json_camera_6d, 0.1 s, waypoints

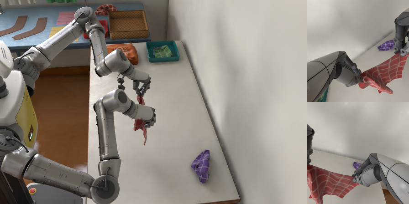R -31 83 1405, 3 47 88, 100 6 -7, 0, tips 18 47 135, 27 55 136, 6 56 136, -11 51 131. L -57 -41 1501, -4 68 73, -98 12 -17, 0, tips 17 -42 135, 24 -52 135, 6 -50 135, -11 -51 131. Base. Camera 1288, 2 -74 -68
{"right": {"position": [-0.031, 0.083, 1.405], "rotation": [0.090, -0.878, 0.470, 0.996, 0.064, -0.070], "gripper": 0.000, "thumb": [0.018, 0.047, 0.135], "index": [0.027, 0.055, 0.136], "middle": [0.006, 0.056, 0.136], "ring": [-0.011, 0.051, 0.131]}, "left": {"position": [-0.057, -0.041, 1.501], "rotation": [0.203, 0.719, -0.665, -0.978, 0.120, -0.169], "gripper": 0.000, "thumb": [0.017, -0.042, 0.135], "index": [0.024, -0.052, 0.135], "middle": [0.006, -0.050, 0.135], "ring": [-0.011, -0.051, 0.131]}, "base": [0.000, 0.000, 0.000]}

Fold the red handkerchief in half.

{"right": {"position": [-0.042, 0.080, 1.409], "rotation": [-0.003, -0.830, 0.558, 1.000, 0.005, 0.012], "gripper": 0.000, "thumb": [0.021, 0.071, 0.124], "index": [0.021, 0.039, 0.129], "middle": [0.006, 0.047, 0.132], "ring": [-0.011, 0.052, 0.131]}, "left": {"position": [-0.073, -0.042, 1.512], "rotation": [0.152, 0.721, -0.676, -0.988, 0.084, -0.132], "gripper": 0.001, "thumb": [0.020, -0.069, 0.124], "index": [0.021, -0.039, 0.129], "middle": [0.006, -0.044, 0.131], "ring": [-0.011, -0.051, 0.131]}, "base": [0.000, 0.000, 0.000]}
